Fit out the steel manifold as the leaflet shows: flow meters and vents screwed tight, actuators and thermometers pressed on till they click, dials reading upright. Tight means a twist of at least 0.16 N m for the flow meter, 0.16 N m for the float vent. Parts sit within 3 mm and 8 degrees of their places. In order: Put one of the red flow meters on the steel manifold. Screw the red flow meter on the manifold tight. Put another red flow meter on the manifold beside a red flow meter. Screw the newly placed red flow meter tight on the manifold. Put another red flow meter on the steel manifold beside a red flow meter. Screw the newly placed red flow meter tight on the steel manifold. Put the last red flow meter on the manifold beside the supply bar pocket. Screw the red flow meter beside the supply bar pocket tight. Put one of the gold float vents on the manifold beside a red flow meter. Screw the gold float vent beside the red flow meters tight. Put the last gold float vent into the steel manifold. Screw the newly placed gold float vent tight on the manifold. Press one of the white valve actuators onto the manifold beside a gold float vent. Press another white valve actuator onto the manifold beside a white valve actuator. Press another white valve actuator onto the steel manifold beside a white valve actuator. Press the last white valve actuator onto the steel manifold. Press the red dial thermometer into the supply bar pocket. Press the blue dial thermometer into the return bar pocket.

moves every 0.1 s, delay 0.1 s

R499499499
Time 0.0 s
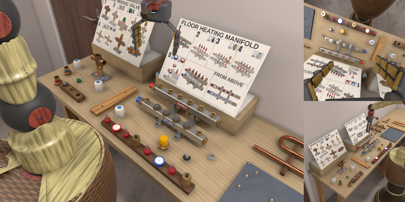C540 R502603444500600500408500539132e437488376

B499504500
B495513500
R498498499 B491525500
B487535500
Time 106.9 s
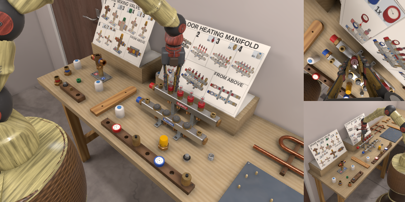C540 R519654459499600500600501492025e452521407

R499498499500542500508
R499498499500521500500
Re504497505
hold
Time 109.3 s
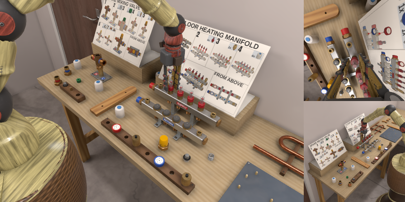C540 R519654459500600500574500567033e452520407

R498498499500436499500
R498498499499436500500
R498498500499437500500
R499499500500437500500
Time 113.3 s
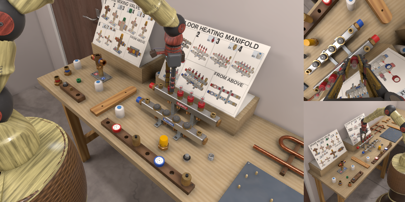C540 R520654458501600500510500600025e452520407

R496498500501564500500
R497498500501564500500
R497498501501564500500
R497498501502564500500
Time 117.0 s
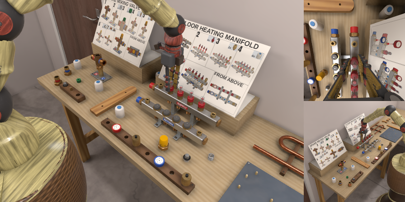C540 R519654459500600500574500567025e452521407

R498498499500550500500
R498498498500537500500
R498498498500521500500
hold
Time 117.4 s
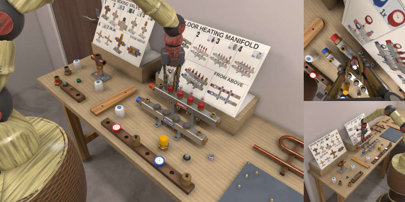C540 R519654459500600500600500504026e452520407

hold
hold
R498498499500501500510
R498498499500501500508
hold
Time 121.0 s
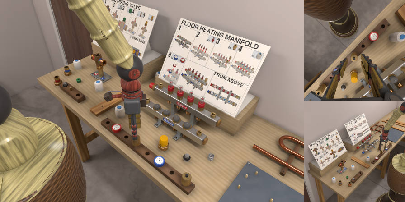C540 R481663401500600500495500600047e432504379

hold
R500499499
hold
hold
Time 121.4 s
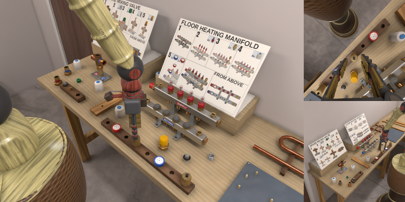C540 R482663401500600500496500600047e432504379

hold
R499507499
R500517499
R500526499
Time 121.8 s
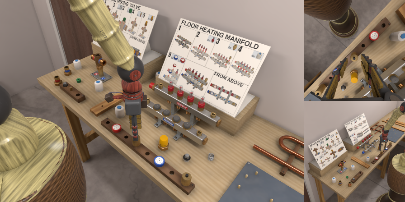C540 R482667401500600500496500600047e435506380

R500527499
R498522499
R498513499500500499460
R498504500500500499460
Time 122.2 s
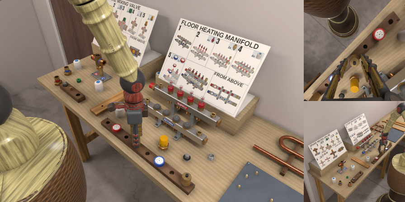C540 R482676401500600500496500600047e441511383

R499501500500500500460
hold
R499499499
R499498499500500500460
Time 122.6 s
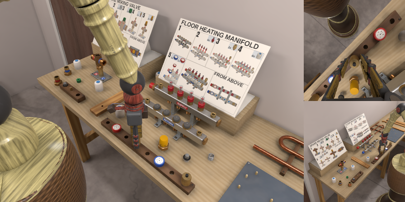C540 R482677401500600500496500600040e442512383

R499498499500500499464
hold
hold
hold
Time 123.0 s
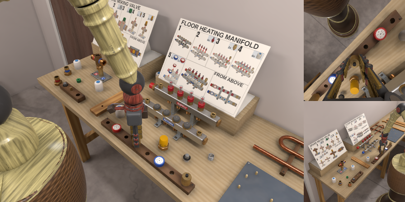C540 R482677401500600500496500600031e442512383

hold
R498489499
R499476500500498500500
R502458500500490500500
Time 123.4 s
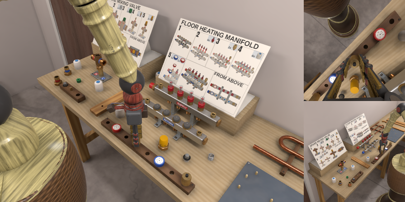C540 R482673401501600500495500600031e439509382

R505446501500479501500
R515440503500463500500
R526441507500450500500
R538448510499443500500
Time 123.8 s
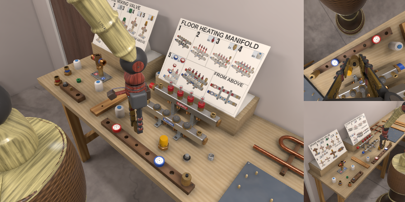C540 R488651402501600501451500587031e428500376

R547456512499441501500
R555466514499441500500
R559473515500441500500
R560481515500441499500
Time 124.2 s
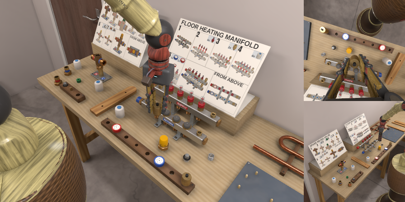C540 R506638407499600500406499533031e431499377

R561486515500441499500
R561491515500442499500
R562495516501442499500
R561500516501441498500
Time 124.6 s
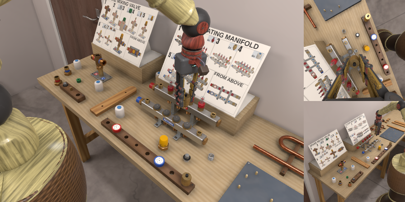C540 R531634413498600499412498453031e447506382

R558504514501441498500
R544512511501441498500
R529518508501444498500
R513517504501455498500
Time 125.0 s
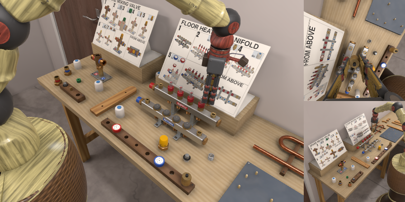C540 R553638419499600500474499403031e463518387

R504510501500468499500
R499504499500483499500
hold
hold
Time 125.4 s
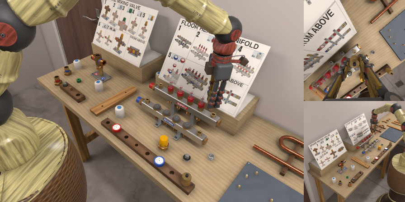C540 R555642419500600500513500401031e467523388

hold
R501500500
R504501500
R507504500
R508506501
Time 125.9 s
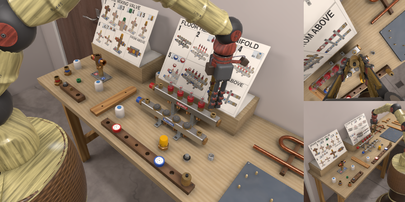C540 R557643419500600500513500401031e468524388

R506508501
R503508500
R500508499
R499505499
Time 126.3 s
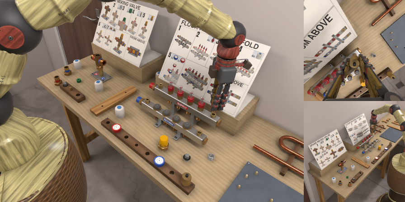C540 R560647420500600500513500401031e471527389

R499504499
R498504499
R498505500
R499503500500504500500
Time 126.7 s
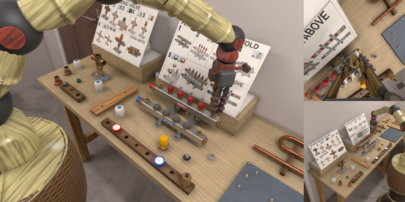C540 R560650420500600500513500401031e472529389

R499502500501524500500
R499501500501547500500
R499501500501561500500
R499501500501565500500
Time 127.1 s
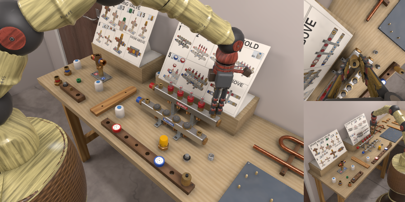C540 R560651420500600500482500402031e473530389

R499501500501565500500
R499501500501565500500
R499501500501565500500
R499501500501565500500
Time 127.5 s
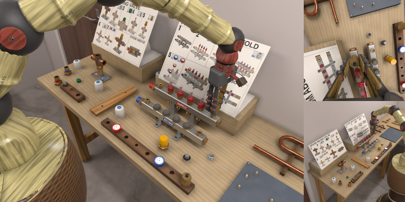C540 R560651420500600500407500463031e473530389

R499501500501565499500
R499501500500565499500
R499501500500565500500
R499501500501565500500
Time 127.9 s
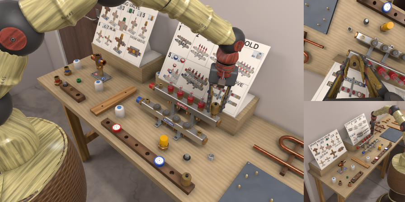C540 R560651420500600500408500540031e473530390

R499501500501565499500
R499501500500565499500
R499500500500564500500
R499500500501564500500
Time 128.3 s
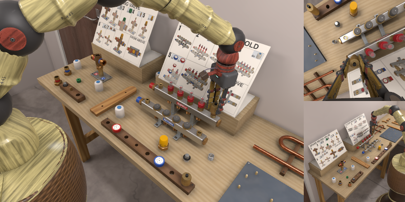C540 R560651420500600500474500597031e473530389

R498500500500565499500
R498499500500565499500
R498499500501565500500
R498499500501565500500
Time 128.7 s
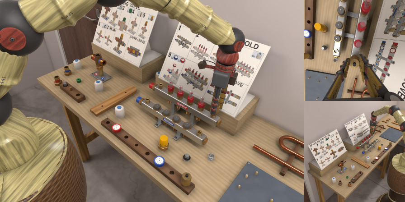C540 R560651419500600500567500574031e473530389

R498498500501565500500
R498498500500565499500
R498498501500565499500
R498497501501565500500
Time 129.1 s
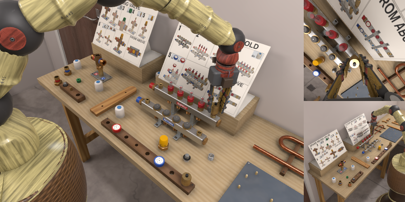C540 R560651419500600500600500504031e473530389

R499497501501565499500
R499497501501561499500
R499497500501540500500
hold
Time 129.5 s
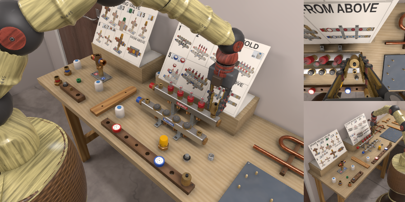C540 R560651420500600500560500420031e473530389

R499497500500503499500
hold
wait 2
R499497500500500500510
R499497500500500500509
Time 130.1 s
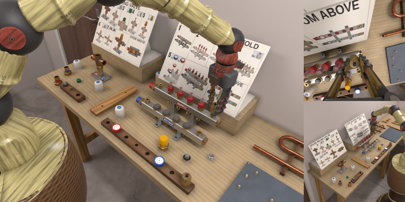C540 R560651420500600500555500417031e473530389

hold
hold
hold
hold
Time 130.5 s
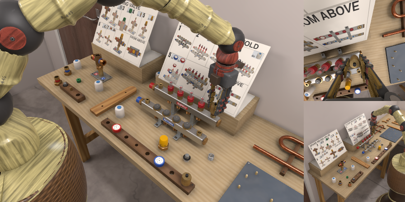C540 R560651420500600500555500417037e473530389

R498499499500487500500
R498498499500464500500
R498498499500445500500
R499498499500437500500
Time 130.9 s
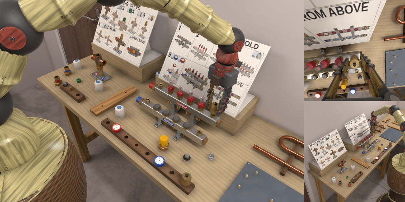C540 R560651420500600500572500430040e473530389

R499499499500436500500
R499498500500437500500
R498498500500437500500
R498498500500437500500
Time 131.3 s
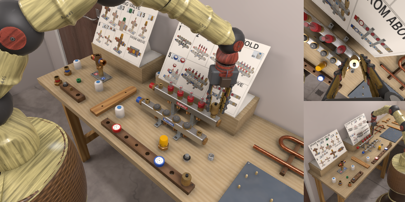C540 R560651420500600500599500511040e473530389

R498498499500437500500
R499498499500437500500
R499498499500437500500
R499498499500436500500
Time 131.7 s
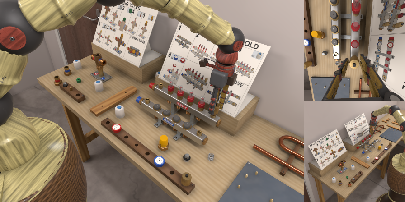C540 R560651420500600500545500589040e473530389

R498498499500436500500
R498498499500437500500
R498498499500437500500
R499498500500437500500
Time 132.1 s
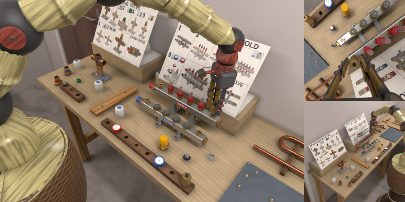C540 R560651420500600500469500595040e473530389

R499498500500437500500
R499498500500437499500
R498498499500437499500
R498498499500436500500
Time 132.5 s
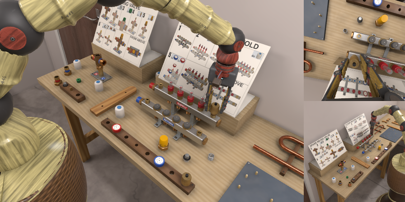C540 R560651420500600500407500537040e473530389

R499498499500436500500
R499498499500437500500
R498498499500437499500
R498498500500437499500
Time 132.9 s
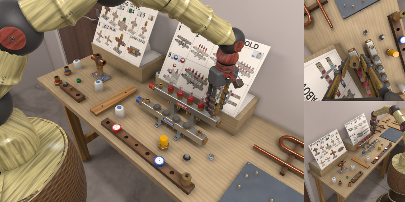C540 R560651420500600500413500451040e473530389

R498498500500437500500
R499498500500437500500
R499498499500448500460
R498498499500470499500
